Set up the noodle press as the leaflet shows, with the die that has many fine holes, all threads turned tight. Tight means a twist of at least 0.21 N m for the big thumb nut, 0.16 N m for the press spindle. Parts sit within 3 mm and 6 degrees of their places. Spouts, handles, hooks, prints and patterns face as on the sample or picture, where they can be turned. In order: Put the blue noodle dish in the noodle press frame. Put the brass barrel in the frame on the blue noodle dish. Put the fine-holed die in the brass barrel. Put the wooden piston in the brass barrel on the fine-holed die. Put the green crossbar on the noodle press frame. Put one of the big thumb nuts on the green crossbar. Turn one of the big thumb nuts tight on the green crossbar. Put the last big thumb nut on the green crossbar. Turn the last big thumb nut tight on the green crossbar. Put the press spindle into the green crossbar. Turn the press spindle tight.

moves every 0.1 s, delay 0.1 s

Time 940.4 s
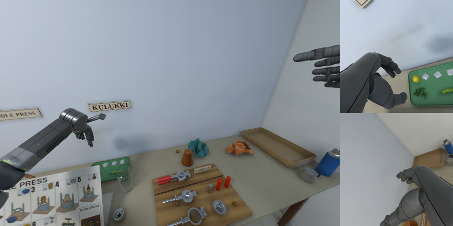C524 R577500315456521587590515542096t515488623i521606624m504606625r487607622l472604602e617512203 L389601377500600500557500418043t515482624i524424626m506424625r490460566l479461559e383575283

B503494496
B506490493
B513479485
B520468478
B526459472
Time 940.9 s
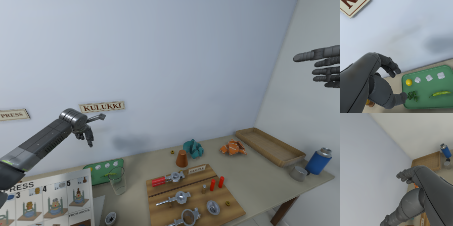C523 R578498315456521587590514542096t515488623i521606624m504606625r487607622l472604602e621513204 L390602378501600500557500418043t515482624i524424626m506424625r490460566l479461559e388575285

B530451467
B533445462
B534442461
B535441459
B535441459
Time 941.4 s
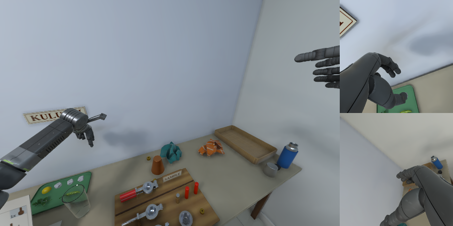C524 R578500315456521587590515542096t515488623i521606624m504606625r487607622l472604602e618513202 L390601377500600500557500418043t515482624i524424626m506424625r490460566l479461559e385575283

B534444461
B531449465
B527455469
B522463475
B517473481
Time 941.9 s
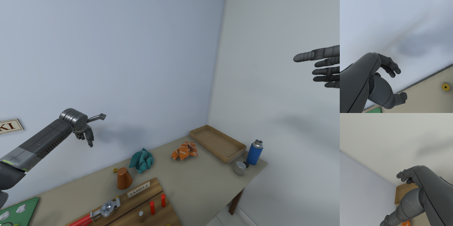C524 R578500315456521587590516542096t515488623i521606624m504606625r487607622l472604602e617512202 L389602377500600500557500418043t515482624i524424626m506424625r490460566l479461559e384575282

B510484488
B504493495
hold
hold
hold
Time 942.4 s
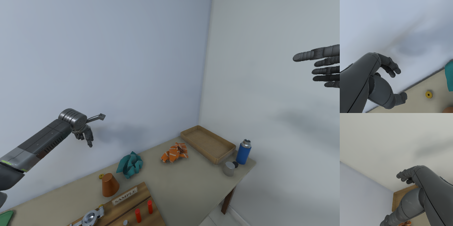C524 R577499315456521587590515542096t515488623i521606624m504606625r487607622l472604602e617512202 L389601377500600500557500418043t515482624i524424626m506424625r490460566l479461559e384575283

hold
hold
hold
hold
hold
